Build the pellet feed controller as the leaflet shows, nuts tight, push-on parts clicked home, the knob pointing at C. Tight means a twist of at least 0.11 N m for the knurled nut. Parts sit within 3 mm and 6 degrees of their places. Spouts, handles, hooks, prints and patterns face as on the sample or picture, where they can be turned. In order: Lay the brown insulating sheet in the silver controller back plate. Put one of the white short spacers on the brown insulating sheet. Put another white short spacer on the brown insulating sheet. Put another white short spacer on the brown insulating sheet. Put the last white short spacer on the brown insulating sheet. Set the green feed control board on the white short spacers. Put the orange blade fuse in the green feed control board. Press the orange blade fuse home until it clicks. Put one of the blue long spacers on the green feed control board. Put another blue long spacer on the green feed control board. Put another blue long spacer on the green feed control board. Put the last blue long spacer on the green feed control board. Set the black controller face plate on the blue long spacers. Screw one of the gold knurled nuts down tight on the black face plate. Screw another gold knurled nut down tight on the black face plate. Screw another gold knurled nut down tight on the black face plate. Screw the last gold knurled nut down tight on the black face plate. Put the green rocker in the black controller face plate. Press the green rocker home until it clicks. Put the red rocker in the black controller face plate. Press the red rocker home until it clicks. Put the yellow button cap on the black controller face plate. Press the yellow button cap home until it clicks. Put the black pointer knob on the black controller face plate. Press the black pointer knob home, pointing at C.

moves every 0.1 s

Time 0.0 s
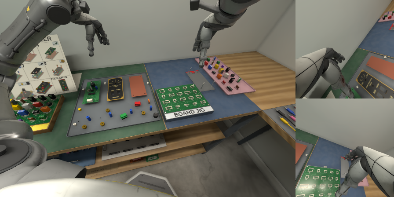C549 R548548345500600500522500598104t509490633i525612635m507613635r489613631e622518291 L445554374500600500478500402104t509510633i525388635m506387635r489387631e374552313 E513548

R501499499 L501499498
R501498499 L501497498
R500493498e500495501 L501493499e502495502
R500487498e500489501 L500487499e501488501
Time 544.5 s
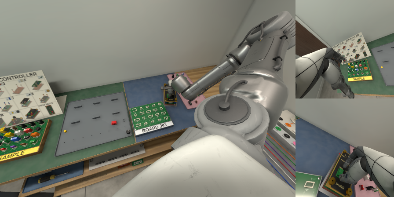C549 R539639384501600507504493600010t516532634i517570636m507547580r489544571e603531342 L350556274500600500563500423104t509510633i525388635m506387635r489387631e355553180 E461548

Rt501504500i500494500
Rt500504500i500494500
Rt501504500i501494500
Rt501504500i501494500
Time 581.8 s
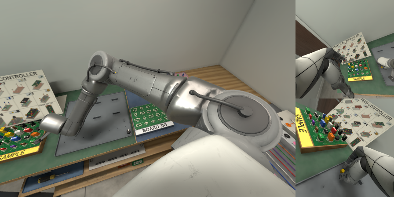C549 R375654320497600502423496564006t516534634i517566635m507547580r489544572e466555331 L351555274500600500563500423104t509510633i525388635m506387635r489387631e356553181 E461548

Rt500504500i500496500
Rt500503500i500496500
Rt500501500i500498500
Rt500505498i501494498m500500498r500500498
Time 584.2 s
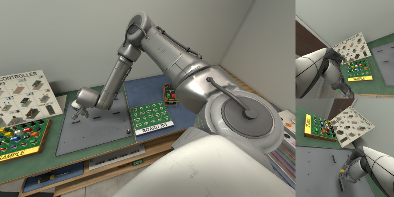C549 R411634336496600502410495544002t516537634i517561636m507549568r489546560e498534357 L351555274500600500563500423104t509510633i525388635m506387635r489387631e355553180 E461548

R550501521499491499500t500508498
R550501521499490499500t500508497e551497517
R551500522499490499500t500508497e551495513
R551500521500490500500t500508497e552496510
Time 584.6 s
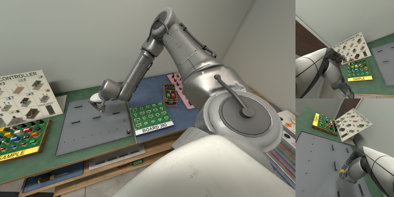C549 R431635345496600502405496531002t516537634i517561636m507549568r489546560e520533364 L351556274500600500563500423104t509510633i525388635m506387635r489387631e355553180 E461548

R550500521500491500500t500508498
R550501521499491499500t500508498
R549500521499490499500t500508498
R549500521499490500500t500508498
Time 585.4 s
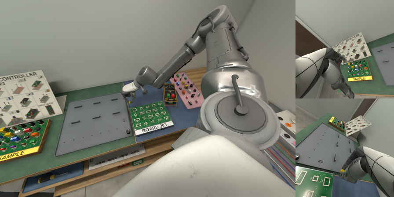C549 R473635363496600501400496503002t516537634i517561636m507549568r489546560e566531362 L351555274500600500563500423104t509510633i525388635m506387635r489387631e355553180 E461548

R548500521499491500500t500508498
R548500521499491500500t500508498
R548500521500490499500t500508498
R548499521500490499500t500508498e525501488
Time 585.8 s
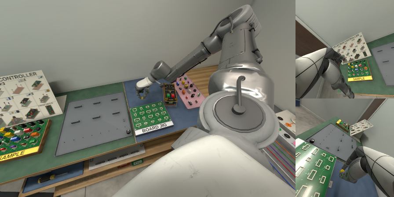C549 R493635372496600500401496488002t516537634i517561636m507549568r489546560e581530356 L351555274500600500563500423104t509510633i525388635m506387635r489387631e355553180 E461548

R548499520500491500500t500508498e523503488
R549500520500491500500t500508498
R548500521499491499500t500508498
R547499521499491499500t500508497
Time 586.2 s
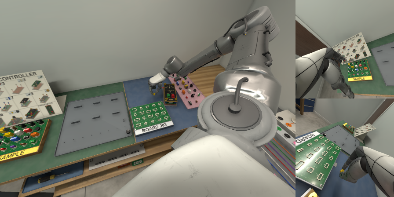C549 R514635381496600499403496475002t516537634i517561636m507549568r489546560e591530351 L351555274500600500563500423104t509510633i525388635m506387635r489387631e355553180 E461548

R547499521500491499500t500508497e511505494
R547500521500491499500t500508498
R546501520500491499500t500508498
R542500518500491500500t500508498
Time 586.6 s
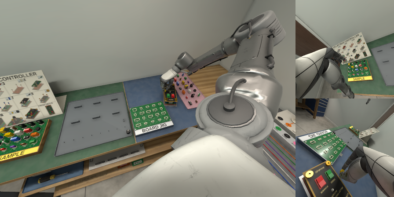C549 R534635390496600498408496462002t516537634i517561636m507549568r489546560e595532348 L351555274500600500563500423104t509510633i525388635m506387635r489387631e354553180 E461548

R535502514500493500500t500508498
R524508510500495499500t500508498
R514510506t500508498
Rt500508498
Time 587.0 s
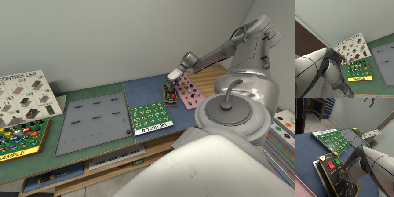C549 R544638394496600498410495456002t516537634i517561636m507549568r489546560e595535349 L351555274500600500563500423104t509510633i525388635m506387635r489387631e354553180 E461548

Rt500508498
Rt500508498
Rt500508497
Rt500508497
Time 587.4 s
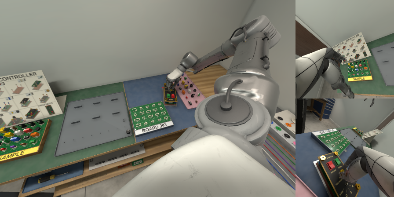C549 R544638394497600498410496456002t516537634i517561636m507549568r489546560e595535349 L351555274500600500563500423104t509510633i525388635m506387635r489387631e355553180 E461548

Rt500508498
R498499498t500508498i502491497
Rt500508498
R499499498t500508498
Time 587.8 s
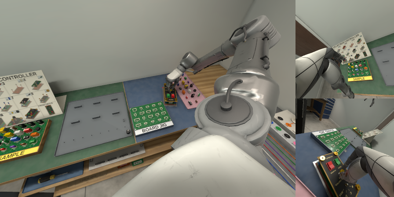C549 R543638394497600498410496456002t516537634i518561636m507549568r489546560e595535349 L351555274500600500563500423104t509510633i525388635m506387635r489387631e355553180 E461548

Rt500509498i501492497
Rt500509497
R500499499t500509497
R500501499t500509497
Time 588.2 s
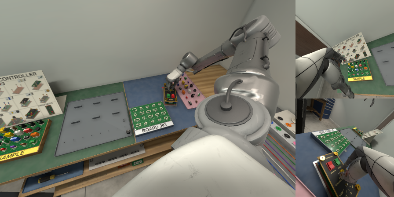C549 R543638394497600498410496456002t516537634i518561636m507549568r489546560e595535349 L351555274500600500563500423104t509510633i525388635m506387635r489387631e355553180 E461548

R499505499501499500500t500508498
R500506499t500508498
R500504499t500508498
R500503499t500509497
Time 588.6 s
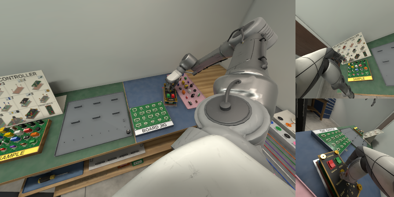C549 R543641394497600498410496456002t516537634i518561635m507549568r489546560e594536350 L351555274500600500563500423104t509510633i525388635m506387635r489387631e355553180 E461548

R500502498t500509497
R499500498t500509497
R498499498t500508498
R498499499t500508498
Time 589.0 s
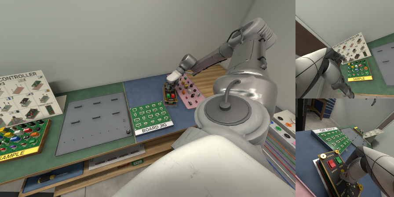C549 R543642394497600499410496456002t516536634i518561635m507549568r489546560e594537350 L351555274500600500563500423104t509510633i525388635m506387635r489387631e355553180 E461548

R499500500t500508498
R500500500t500509498
R501499499t500509497
R501499498t500509497
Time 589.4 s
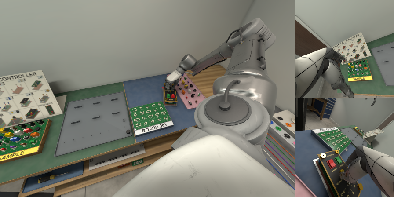C549 R543642394497600499410496456002t516537634i518561635m507549568r489546560e593537350 L351555274500600500563500423104t509510633i525388635m506387635r489387631e355553180 E461548

Rt500509497
R500500498t500509498
Rt500508498
Rt500508498
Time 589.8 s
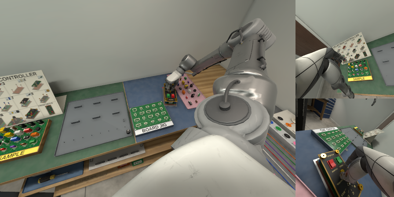C549 R543642394497600499410496456002t516537634i518561635m507549568r489546560e593537350 L351555274500600500563500423104t509510633i525388635m506387635r489387631e355553180 E461548

Rt500509498
Rt500508498i501493498
Rt500504499i500497499
Rt500500499i500500499
Rt500499500i500501500
Rt500499500
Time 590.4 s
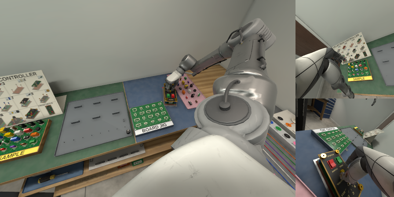C549 R543642394497600499410496456004t516535634i518562635m507549568r489546560e593537350 L351555274500600500563500423104t509510633i525388635m506387635r489387631e355553180 E461548

Rt500499500i500501500
Rt500499500i500501500
Rt500497500i500503500
hold
Rt500499500i499504500m500500502r500498505
Rt500501500m500498508
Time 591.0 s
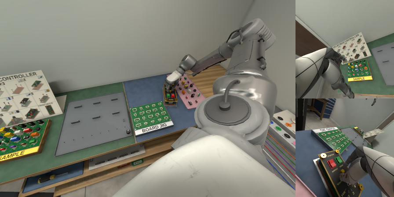C549 R543642394497600499410496456009t516532634i518566635m507549568r489546561e593537350 L351555274500600500563500423104t509510633i525388635m506387635r489387631e355553180 E461548

R500497499m500499505r500500507
R500494499m500499508r500499506
R500492499499500501500m500500506r500499506
R500490499499500503500
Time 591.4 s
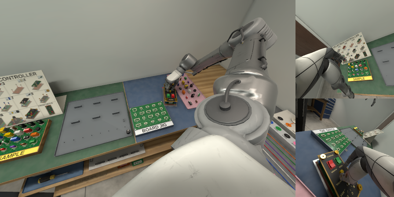C549 R543640394496600498411496456008t516533634i517568635m507547577r489544569e594537350 L351555274500600500563500423104t509510633i525388635m506387635r489387631e355553180 E461548

R500492500
Rm500500502
R500498499
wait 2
Rt501504500i500496500
